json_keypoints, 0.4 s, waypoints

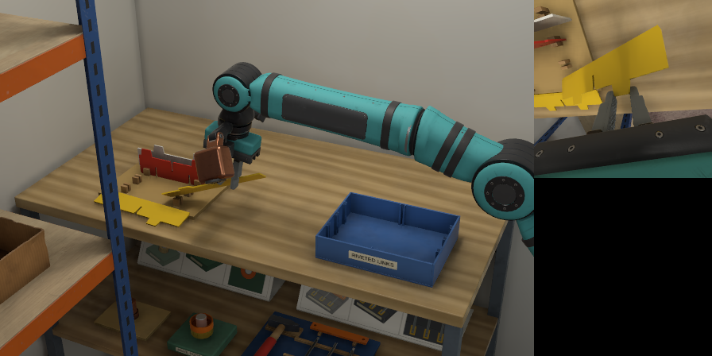R 1032 -25 104, 16 -1 -99, -99 0 -16, 21. Camera 313 1312 944, 37 -79 -48, -91 -42 -2
{"arm": {"points": [1012.8, -23.2, 222.3, 1052.6, -24.9, 107.2, 1012.0, -24.7, 100.5]}}

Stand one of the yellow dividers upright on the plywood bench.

{"arm": {"points": [980.6, -35.8, 213.3, 1018.4, -37.0, 97.6, 979.1, -37.0, 91.6]}}
